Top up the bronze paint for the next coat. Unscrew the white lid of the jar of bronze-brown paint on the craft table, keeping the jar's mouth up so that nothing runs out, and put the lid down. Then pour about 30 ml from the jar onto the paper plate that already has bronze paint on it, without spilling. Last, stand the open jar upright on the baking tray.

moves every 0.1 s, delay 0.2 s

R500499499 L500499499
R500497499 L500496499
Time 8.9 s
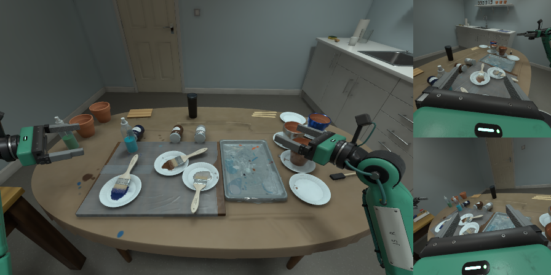C539 R561583359439511579579512560110e615644255 L406588357583519552551512415110e383640266

R500490499e500491501 L501489499e500491501
R501481499e500482501 L501481499e500482501
R501474498e500477502 L501475498e500477501
R500474498e500477503 L500474498e499477502
R500476499e500478502 L500475499e499477502
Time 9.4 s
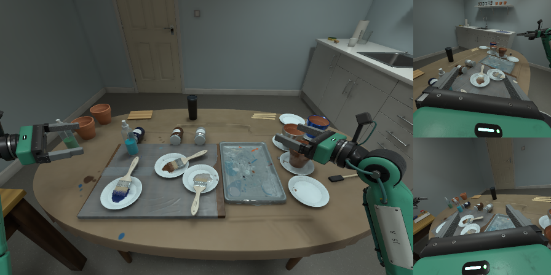C539 R561582359439512579579512560110e615644256 L406587357583519552551512415110e382640266

R500479499e500479500 L500478500e500478501
R501484499e499481496 L501485499e503482498
Re498490496 L501493499e503490498
hold
L500499499
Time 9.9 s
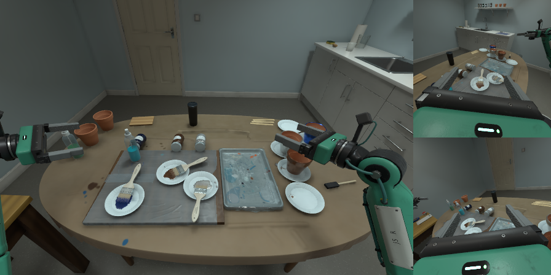C539 R561583359439512579579512560110e616645255 L406588357583520552551512415110e382641266

hold
hold
L502500500502500502500
L504502503503500503500
L507504506505500506500
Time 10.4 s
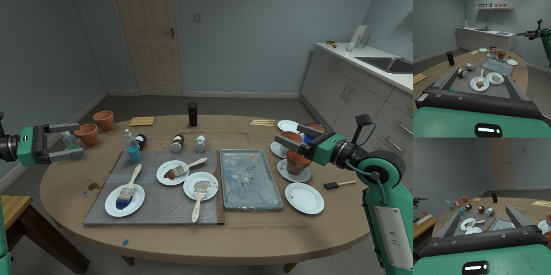C539 R561583359439512579579512560110e615644255 L406588357583520553551513415110e383641266

L509506510507500509500
L511509513509499512500
L512511515511499514500
L513511515512500515500
L513511516511501515500
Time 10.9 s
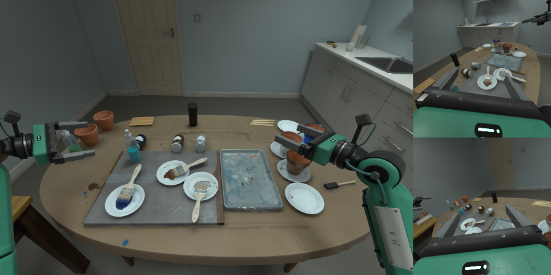C539 R561583359439512579579512560110e615644255 L411593363578526556547534419110e384641267

L513511516511501515500
L513511516510501515500
L513511515510501515500
L513511515510501515500
L513510515509502515500
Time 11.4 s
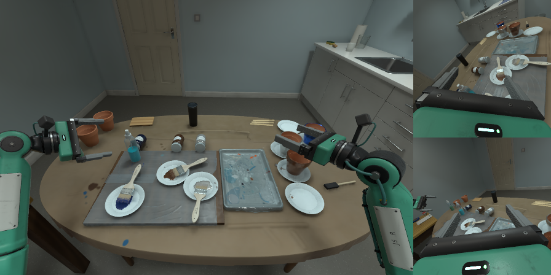C539 R561583359439512579579512560110e615644255 L417599372572535560534558426110e384640270

L512510515509502516500
R500499499 L512511515509502516500
L512511515509502515500
L512510515508503515500
L512510515508503516500
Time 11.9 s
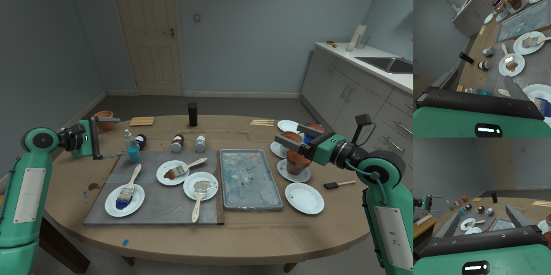C539 R561583359439512579579512560110e615644255 L425606381562544565510578438110e385638274

L512511515508503516500
L512511515507504516500
L512511515506504517500
L512512515507504517500
L513513516507504516500
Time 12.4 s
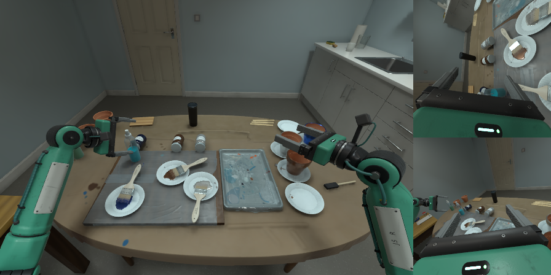C539 R561583359439512579579512560110e615644255 L431612390552552567482584449110e385635279

L513514517506505517496
L513515518505505517500
L513516518505505516500
L513516517505506516500
L512516517505506517496
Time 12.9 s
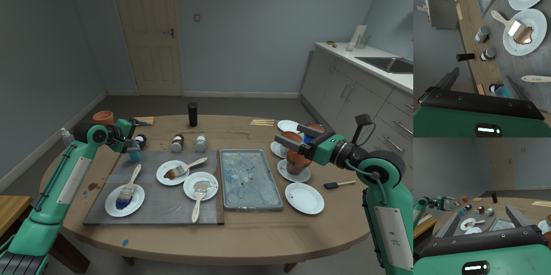C539 R561583359439512579579512560110e615644255 L438619399543559569455580460106e387633285

L512515517504505517500
L513516517503505517500
L513515518503506516500
L512515517503507516496
L512515517503507517500
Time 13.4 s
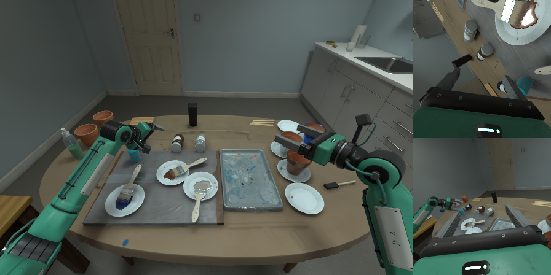C539 R561583359439512579579512560110e615644255 L445629408531565570429564472102e392630292

L513515517502507517500
L513515517502507516500
L512515517502507516496
L512516518501507517500
L512515519500507517500
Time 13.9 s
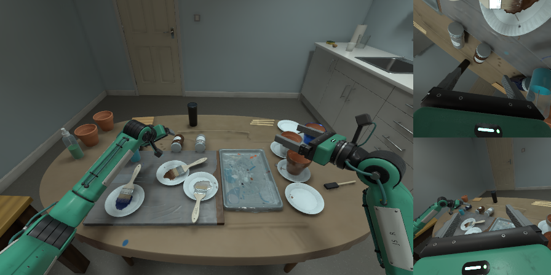C539 R561583359439512579579512560110e615644255 L452638418520569569410541485094e398626301

L513515518500507517500
L512515517500507516497
L510513514500507514500
L509510512499506512500
L506507508499504509500
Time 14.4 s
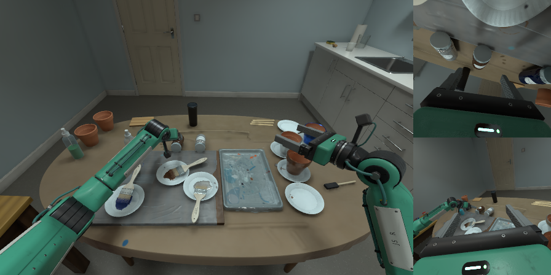C539 R561583359439512579579512560110e615644255 L459647429507574567400509500091e410619312

L503504505500502506500
hold
L500499500
hold
hold
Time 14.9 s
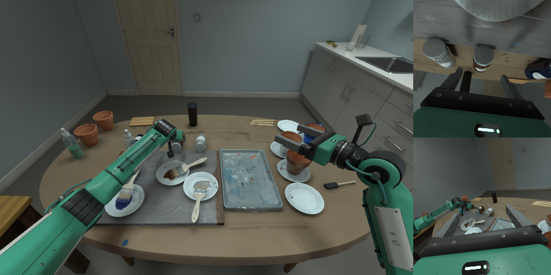C539 R561583358439511579579512560110e615644255 L461650432502574567400500504091e414617315

hold
hold
L499498498
hold
L499498498
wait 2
L500504502
L500510506500501500496
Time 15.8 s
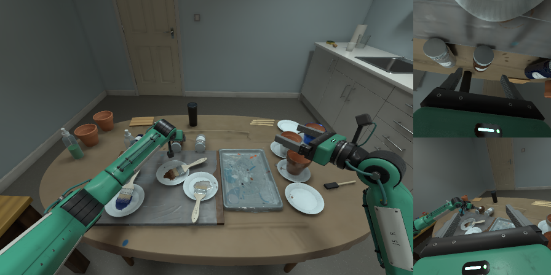C539 R561583359439511579579512560110e615644255 L461650431502574567400500504091e414617314

L501519514
L500527520
L501530522
L501527521500501500500
L501521517
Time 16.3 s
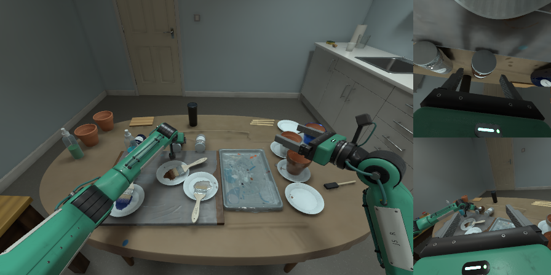C539 R561583359439512579579512560110e615644255 L462660438503575566400500505087e420616317

L500515513
L499509508501500500500
L499504503
hold
L500498499
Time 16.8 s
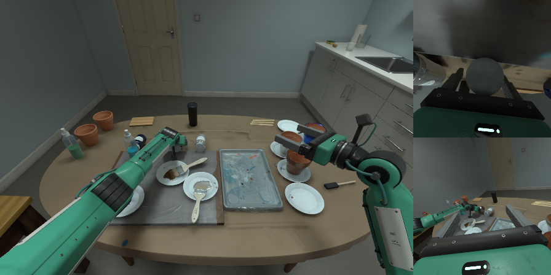C539 R561583358439511579579512560110e615644254 L462670446504575567400500506087e434609322

L500498499500500500460
L500498498500500500460
L499498498500500500460
L499499498500500500460
L499499498500500500490
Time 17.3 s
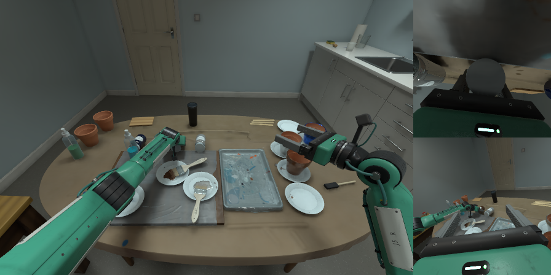C539 R561583358439511579579512560110e615644254 L463670446504575567400500506057e435609322

L499499498500500500490
L499499498500500500490
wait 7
L499499497
hold
hold
hold
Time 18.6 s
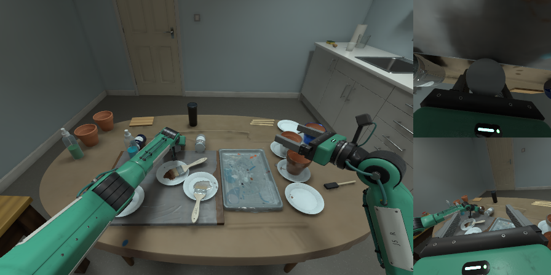C539 R561583358439511579579512560110e615644254 L462670446504574567400500506057e435609322

L499495498
L500490498
R498499499499500500500 L500481496500499499500
R496499500498500500500 L500476492498498498500
R491499502494501499500 L500475485496496497500e483500499
R486500504490501498500 L501477478493494495500
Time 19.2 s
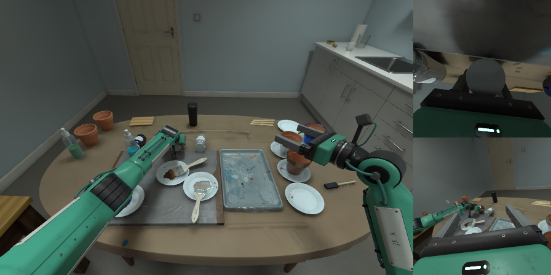C539 R561583358439512578579513559110e615644255 L462665445503575566400500504057e430610321

R481501506487501497500 L501482470490492493500
R478502507485502497500 L502486466488491492500
R478501507484503497500 L503488464487490492500
R478501507483503497500 L503488463487489492500
R478502507483503496500 L503487462487489491500
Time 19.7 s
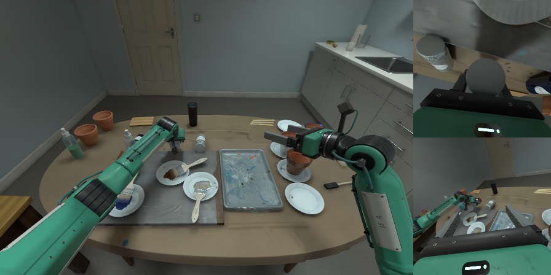C539 R552584362442531575581522554110e613637271 L463655432504584553401510491057e421614318

R478501507484503496500 L503488462487489491500
R478501507484504496500 L503488462487489491500
R478501506483505496500 L503487462487489491500
R478501505483505496500 L503487462486489491500
R478501504484505495500 L504487462486489491500e496505495
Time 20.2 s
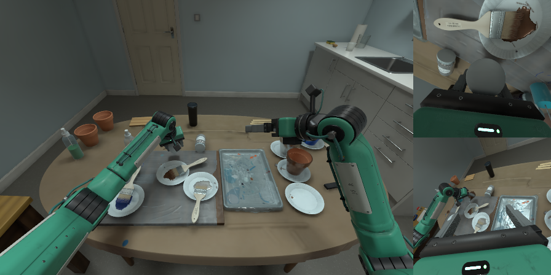C539 R541585367450556566586531540110e606627291 L464649412509594534408520468057e416619314

R477504498485506495500e487476527 L505490461486489491500
R475509490485506495493e499472522 L505494462487489492500
R474514480485506495500e506470518 L505500462487490492500
R472518471485507495494e507470515 L505503462486490491500
R471521465485507494500e505470515 L504506462486489491500e492513486
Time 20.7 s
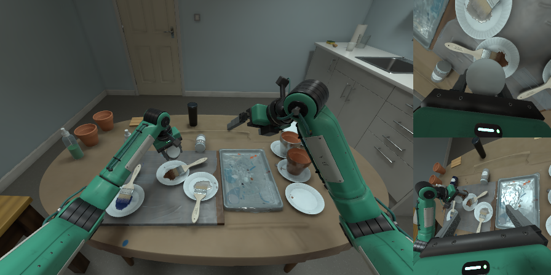C539 R530588367460575552592533522103e602616303 L466645395518597515419523447057e415623310

R470522463485507494495e500470516 L504508462487489491500e482508486
R470523462485507494500e495470517 L504509462487489491500e477505486
R469523461485507494494e490469518 L505508462486489491500e476504485
R469523461486508493500e485469519 L505507463486489491500e475503485
R470522462486508493495e480468519 L504507463486489491500e476503483
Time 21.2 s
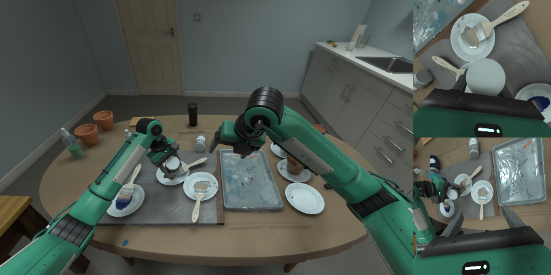C539 R514600350475591534597526501092e603600311 L468648375532595497434519427057e408629302

R471521463486507493500e478467518 L504507464487489491500e479506481
R471520464487507493496e474467517 L505507465487489491500e479506480
R473519465488507493500e471471515 L505508467488490492500e484508479
R476516469489507494500e471476512 L504510470489491493500e491512478
R483512476492505495500e477488507 L504512477492493494500e496512481
